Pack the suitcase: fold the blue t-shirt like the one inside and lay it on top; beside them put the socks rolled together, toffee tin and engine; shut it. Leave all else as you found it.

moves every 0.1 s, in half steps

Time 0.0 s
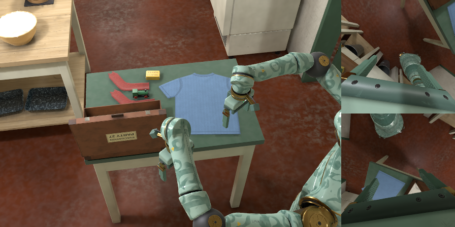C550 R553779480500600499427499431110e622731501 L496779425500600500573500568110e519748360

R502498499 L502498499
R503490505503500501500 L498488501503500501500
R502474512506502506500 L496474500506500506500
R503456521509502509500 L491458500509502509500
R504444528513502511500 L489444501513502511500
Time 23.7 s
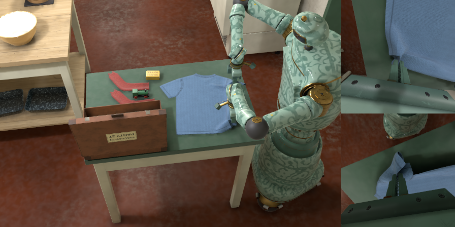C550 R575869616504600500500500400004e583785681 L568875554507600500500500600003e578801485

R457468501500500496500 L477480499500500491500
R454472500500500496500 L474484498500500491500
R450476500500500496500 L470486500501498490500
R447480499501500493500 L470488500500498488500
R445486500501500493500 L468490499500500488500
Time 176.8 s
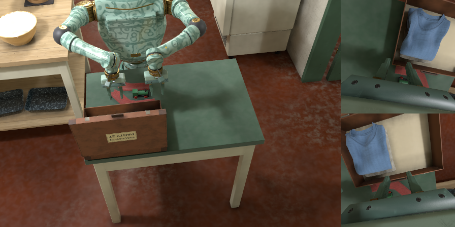C550 R421843565502599483401500487045e360783613 L472843571502598482401500487042e523788632

R491496512503500501500 L491498534504500500500
R485494518 L488498545505502502500
R481494520504500500500 L485500552507500501500
R479494523505500502500 L483504560510500501500
R477494524505500502500 L482504567510500501497
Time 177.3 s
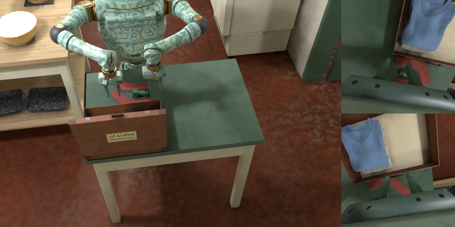C550 R417842569502599486401500487045e356782615 L469844583502599488401500487042e526786634

R476492527507500501500 L479506573510500501500
R475492530507500501500 L477506574512500500500
R472492532507500501500 L474508578514500501500
R471492530507500501500 L474510578513500502500
R472492529507500501500 L475514575508500502500
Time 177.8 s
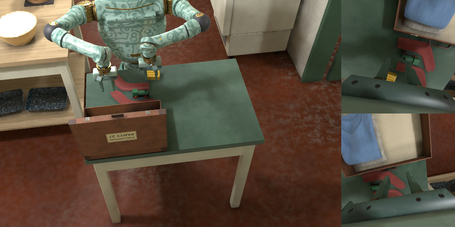C550 R410840576502600492401501487045e348780617 L463846603500600498401500487039e528783636

R473492531506500503500 L475520571504500500497
R474492528505500502500 L477526565
R475494525505500502500 L478530560
R479494523507500501500 L479530553503500501500
R481494520 L482530546
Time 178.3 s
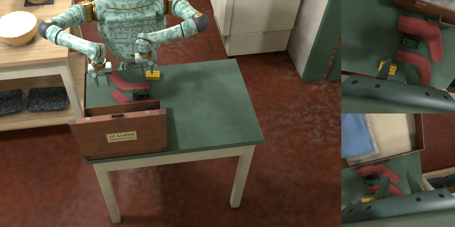C550 R404839583500600497401500487045e341779621 L457853620501600500401501487036e526784635

R485496518504500500500 L486526537
R487496514 L489520529
R493496508503500501500 L494512517
hold
hold
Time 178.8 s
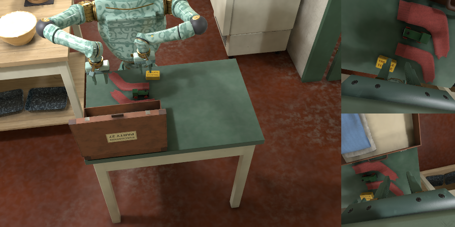C550 R401838586500600500401500487045e339779622 L454858626500600500401500487036e524785633

hold
L499508498
R501500502 L499518494500498500500
L499528489500496500500
L498534488498496501500
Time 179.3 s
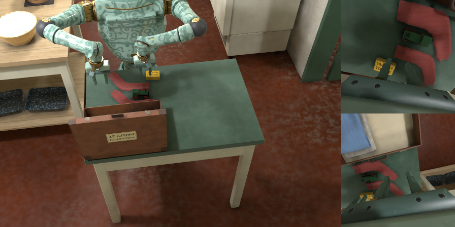C550 R401838586500600500401500487045e339779622 L454863624500600500401500486036e523788633

L498538488498496501500
L499542489500496500500
L501544493500496500500e497538495
L500544496e498540496
L499542498498498501500
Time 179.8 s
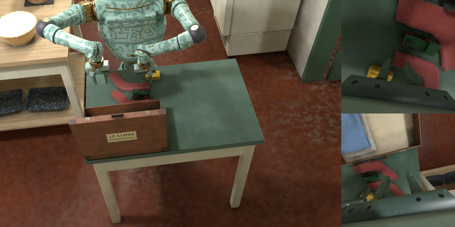C550 R401838586500600500401500487045e339779622 L454875622500600500402500483036e522797631

L500538500
L500530500
L500522500
L501512502
L501504502
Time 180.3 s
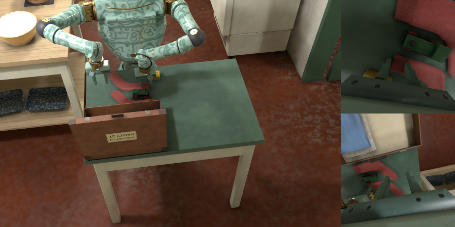C550 R401838586500600500401500487045e339779622 L454881622500600500402500482036e522803631

hold
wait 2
L498502501499500503500
L496506502500500504500
L497510504501500506500
L499510503499500507500
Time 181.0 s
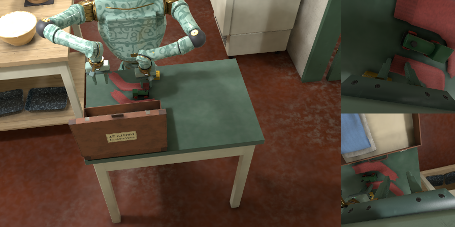C550 R401838586500600500401500487045e339779622 L453882622497600500402497482036e523805631

L498508501
L498504501
L498504501
hold
hold
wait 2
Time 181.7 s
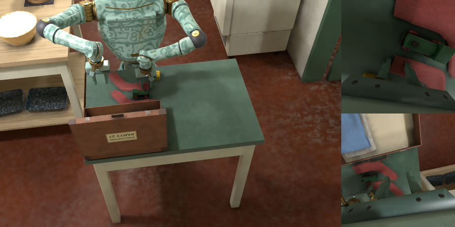C550 R401838586500600500401500487045e339779622 L453883622495600499402495482036e524806632

L498504501500500500493
hold
L498504501500500500495
L496504500
L496504500500500500495
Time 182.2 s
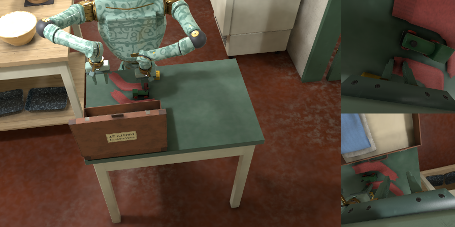C550 R401838586500600500401500487045e339779622 L452883622495600499402495482020e524806632

hold
L498504501502500499494
L496504500
L496504500499500498496
L496504500
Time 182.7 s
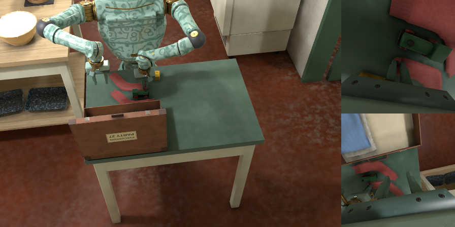C550 R401838586500600500401500487045e339779622 L451883622495600499402495482010e522806631

L496504502500500500497
L496504500
L496504500
L494504501
L494504501
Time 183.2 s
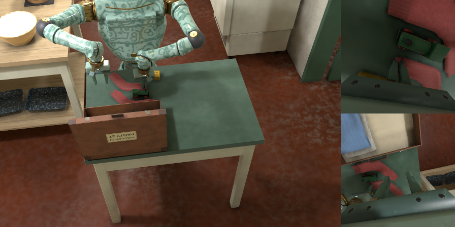C550 R401838586500600500401500487045e339779622 L450883622495600499402495482005e522806631

hold
hold
L498502501
hold
L498504501
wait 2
R491498500 L496494500
R481498499 L491482500501500497500
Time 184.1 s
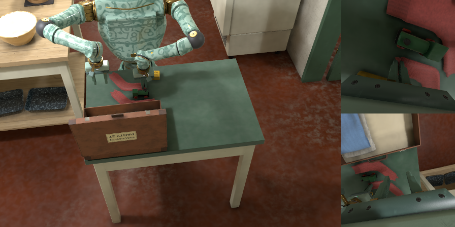C550 R400838586500600500401500487045e338779622 L450883622495600499402495482004e521806631

R472496499 L488472500501500497495
R468494499 L487466501501500497500
R466494500 L487462501501500497500
R462494501 L484460500500500496500
R456494499 L481456499500500496500
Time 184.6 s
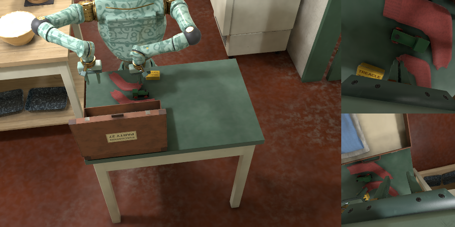C550 R391837585500600500401500487045e332779626 L446873621498600500402498482003e516798629

R454494500 L479452500502500495500
R454494500 L475450500
R453494498 L472450499
R456492499 L470448498
R461492499 L465446499
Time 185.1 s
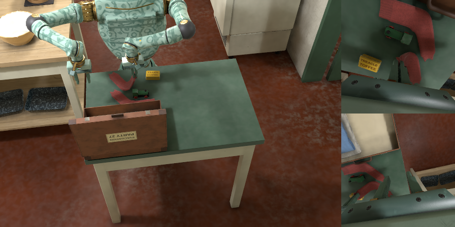C550 R378835585501600500401500487045e324779632 L438859621500600500402500482003e509788628

R463494500 L461444499
R467496498 L458444498
R472496499 L460444497
R479496500 L461444496e468474504
R489498501 L464442497
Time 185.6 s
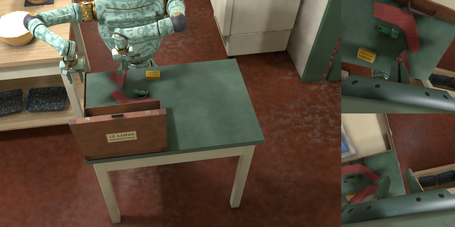C550 R371834584500600500401500487045e320780635 L427844620500600501402500482003e499778629

L468440495500502500500
L472432486
L475428475500504500500
L480436468
L485452465498502501500
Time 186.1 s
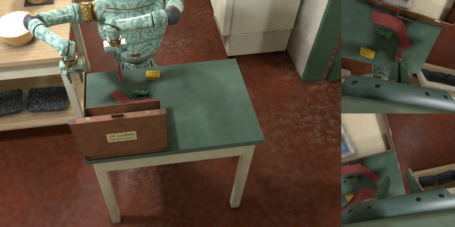C550 R371834584500600500401500487045e320780635 L421827614500600501401500485003e491770632

L496472463498502501500
L502488462
L506498460500502500500
L505500456
L506500453
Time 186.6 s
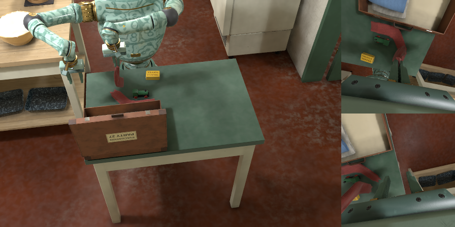C550 R371834584500600500401500487045e320780635 L421824603500600501401500486003e488771632

L506500453497502499500
L506500458
L506500460
L505498463
L504498470500500500500
